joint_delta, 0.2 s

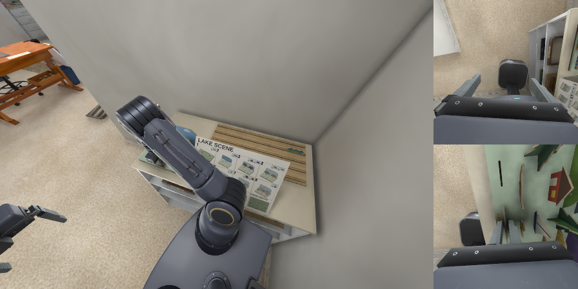R joints -13 56 -35 89 14 39 149, 521 -269 864, 0 0 -100, 21 -98 0, 13. L joints -30 16 -12 96 -16 76 23, 420 151 1153, 0 0 -100, 0 -100 0, 110. Torso joints 582. Base. Head -58 52. Camera 13 -64 1589, 33 -53 -78, -85 -53 0

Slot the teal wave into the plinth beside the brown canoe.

R487482491505496516503500 B500500500
